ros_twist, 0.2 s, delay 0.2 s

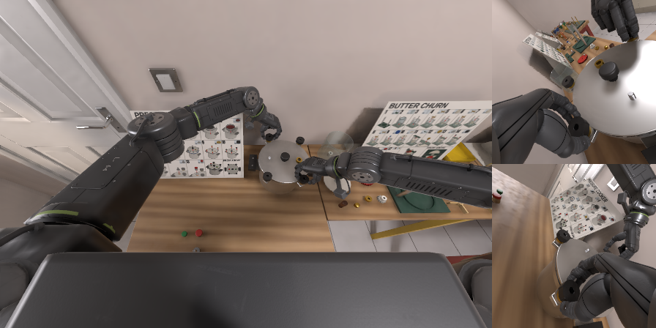R 379 -206 167, 0 0 -100, 63 77 0, 27, tips 12 20 104, 21 60 105, 5 60 105, -8 34 51, -18 33 46. L 572 -98 167, 0 1 -100, -5 100 1, 27, tips 15 -20 104, 20 -60 105, 5 -60 105, -8 -34 51, -18 -33 47. Base. Head 0 58. Camera 122 -3 678, 53 0 -85, 0 -100 0

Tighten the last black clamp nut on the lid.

right_twist: {linear: {x: 0.001, y: 0.003, z: 0.001}, angular: {x: 0.00, y: 0.01, z: 1.71}}
right_gripper: {position: 0.035}
right_thumb: {thumb_x: 0.003, thumb_y: -0.014, thumb_z: 0.000}
right_index: {index_x: 0.000, index_y: 0.011, index_z: 0.000}
right_middle: {middle_x: 0.000, middle_y: 0.015, middle_z: 0.001}
right_ring: {ring_x: 0.000, ring_y: 0.000, ring_z: 0.000}
right_little: {little_x: 0.000, little_y: 0.000, little_z: 0.000}
left_twist: {linear: {x: -0.006, y: 0.000, z: -0.003}, angular: {x: -0.01, y: 0.01, z: 1.65}}
left_gripper: {position: 0.034}
left_thumb: {thumb_x: 0.001, thumb_y: 0.012, thumb_z: 0.001}
left_index: {index_x: 0.001, index_y: -0.006, index_z: 0.000}
left_middle: {middle_x: 0.000, middle_y: -0.006, middle_z: 0.000}
left_ring: {ring_x: 0.000, ring_y: 0.000, ring_z: 0.000}
left_little: {little_x: 0.000, little_y: 0.000, little_z: 0.000}
cmd_vel: {linear: {x: 0.000, y: 0.000}, angular: {z: 0.00}}
head: {pan: 0.00, tilt: 0.00}
